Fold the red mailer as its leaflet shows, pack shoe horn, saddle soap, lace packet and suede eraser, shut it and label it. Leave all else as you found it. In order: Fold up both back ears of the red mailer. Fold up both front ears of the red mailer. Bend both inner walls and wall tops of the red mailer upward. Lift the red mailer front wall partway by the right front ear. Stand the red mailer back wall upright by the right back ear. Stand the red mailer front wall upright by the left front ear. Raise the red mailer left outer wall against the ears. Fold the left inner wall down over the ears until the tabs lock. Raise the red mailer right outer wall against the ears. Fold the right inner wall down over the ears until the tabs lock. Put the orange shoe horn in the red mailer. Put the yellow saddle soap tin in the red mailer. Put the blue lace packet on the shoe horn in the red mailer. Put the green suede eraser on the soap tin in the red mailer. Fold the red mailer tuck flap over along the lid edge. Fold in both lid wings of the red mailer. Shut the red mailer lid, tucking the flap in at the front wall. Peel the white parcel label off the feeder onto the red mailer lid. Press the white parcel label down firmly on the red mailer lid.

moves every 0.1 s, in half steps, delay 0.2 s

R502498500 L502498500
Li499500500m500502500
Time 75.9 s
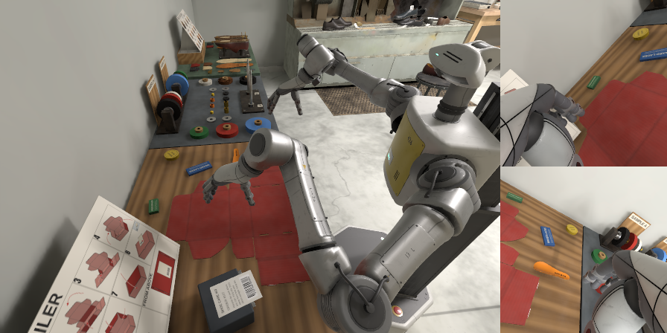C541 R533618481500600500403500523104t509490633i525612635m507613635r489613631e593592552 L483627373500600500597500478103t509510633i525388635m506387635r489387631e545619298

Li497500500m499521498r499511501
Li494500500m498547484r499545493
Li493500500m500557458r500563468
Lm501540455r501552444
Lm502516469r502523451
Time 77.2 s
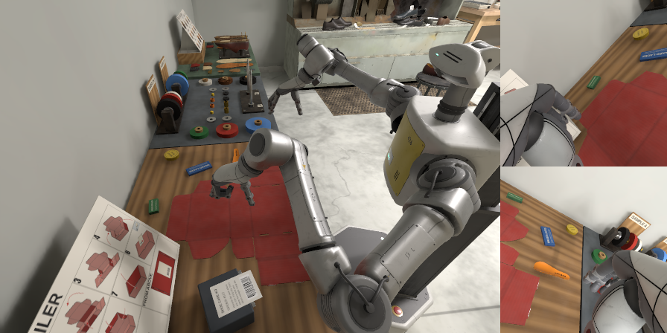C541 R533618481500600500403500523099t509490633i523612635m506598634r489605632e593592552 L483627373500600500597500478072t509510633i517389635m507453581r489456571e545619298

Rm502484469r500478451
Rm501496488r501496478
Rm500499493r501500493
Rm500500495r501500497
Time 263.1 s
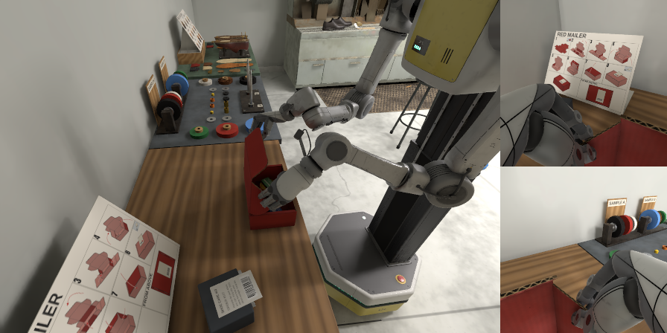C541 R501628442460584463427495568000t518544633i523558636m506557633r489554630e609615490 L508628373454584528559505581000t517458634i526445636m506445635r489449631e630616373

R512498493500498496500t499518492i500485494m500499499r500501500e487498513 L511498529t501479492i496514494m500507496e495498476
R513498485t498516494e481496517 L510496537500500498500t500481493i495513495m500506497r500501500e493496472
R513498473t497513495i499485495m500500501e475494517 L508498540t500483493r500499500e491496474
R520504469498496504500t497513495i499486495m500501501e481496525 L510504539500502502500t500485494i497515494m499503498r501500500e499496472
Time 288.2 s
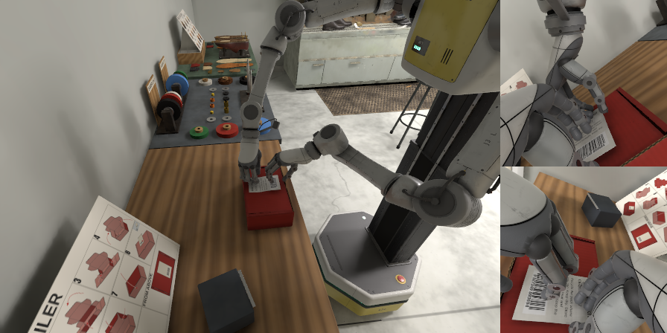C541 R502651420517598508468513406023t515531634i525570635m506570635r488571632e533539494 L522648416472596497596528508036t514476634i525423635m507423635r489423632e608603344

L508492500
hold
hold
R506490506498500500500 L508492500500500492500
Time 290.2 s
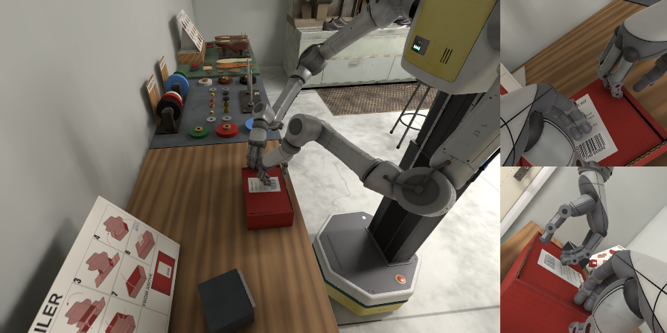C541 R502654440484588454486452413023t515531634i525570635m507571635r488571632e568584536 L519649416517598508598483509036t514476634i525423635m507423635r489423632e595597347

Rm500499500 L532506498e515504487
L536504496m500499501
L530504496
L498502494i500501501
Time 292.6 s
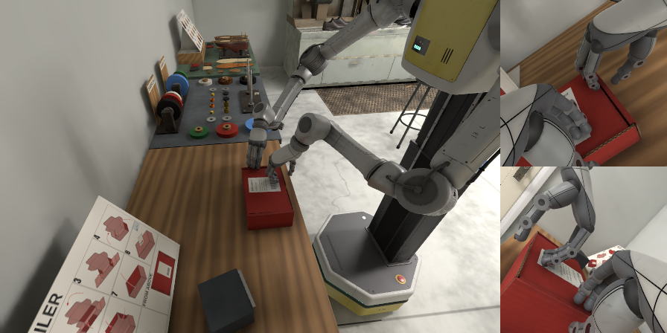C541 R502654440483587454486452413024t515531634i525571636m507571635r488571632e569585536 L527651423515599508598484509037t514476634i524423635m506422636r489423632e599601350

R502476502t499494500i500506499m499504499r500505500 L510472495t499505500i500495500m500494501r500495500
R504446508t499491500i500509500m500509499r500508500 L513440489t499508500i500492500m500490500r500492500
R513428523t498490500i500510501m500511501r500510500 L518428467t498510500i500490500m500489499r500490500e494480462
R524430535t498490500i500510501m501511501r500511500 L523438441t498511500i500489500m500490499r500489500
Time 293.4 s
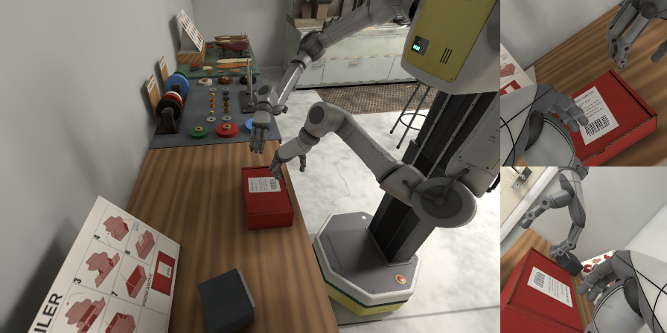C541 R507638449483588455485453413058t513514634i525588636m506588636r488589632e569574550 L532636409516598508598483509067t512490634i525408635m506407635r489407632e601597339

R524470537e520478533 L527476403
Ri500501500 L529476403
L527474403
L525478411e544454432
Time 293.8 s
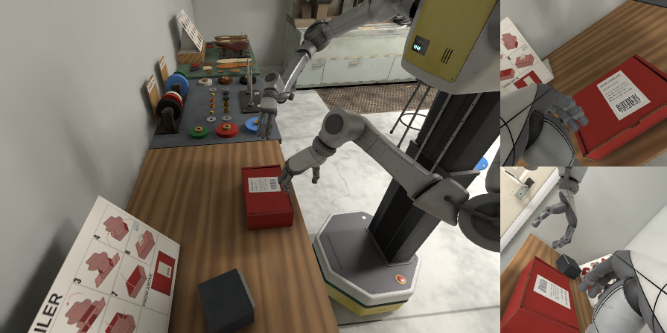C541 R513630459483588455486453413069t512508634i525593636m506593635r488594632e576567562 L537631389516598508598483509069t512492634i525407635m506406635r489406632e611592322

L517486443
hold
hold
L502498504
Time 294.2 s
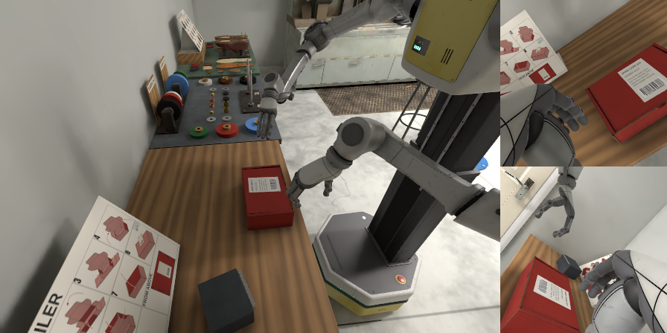C541 R513630458484588455486453413069t512508634i525594636m506593635r488594632e576567562 L541627374516598509598483509069t512492633i525407635m506406635r489406632e620583309

hold
hold
hold
hold
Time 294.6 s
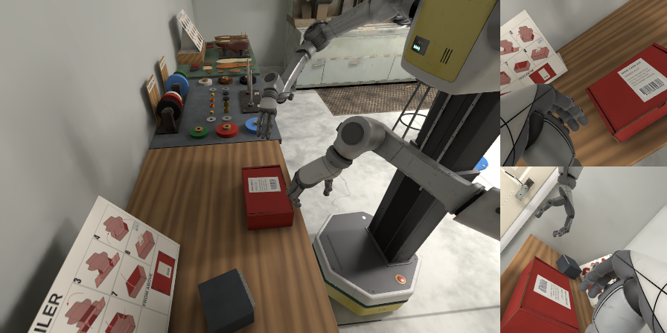C541 R513630459484588455486453413069t512508634i525594636m506593635r488594632e576567562 L541627374517598508598483509069t512492633i525407635m506406635r489406632e620583309

hold
hold
hold
hold
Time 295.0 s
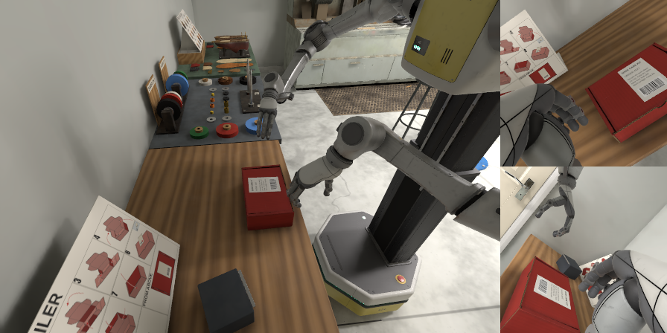C541 R513630459484588455486453413069t512508634i525594636m506593635r488594632e576567562 L541627374517598508598483509069t512492633i525407635m506406635r489406632e620583309

hold
hold
hold
hold
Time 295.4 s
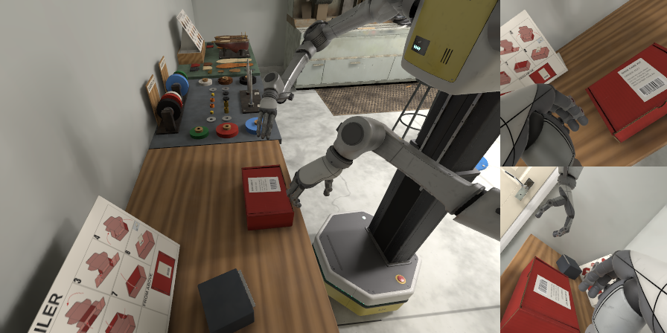C541 R513630459484588455486453413069t512508634i525594636m506593635r488594632e576567562 L541627374517598508598483509069t512492633i525407635m506406635r489406632e620583309

done
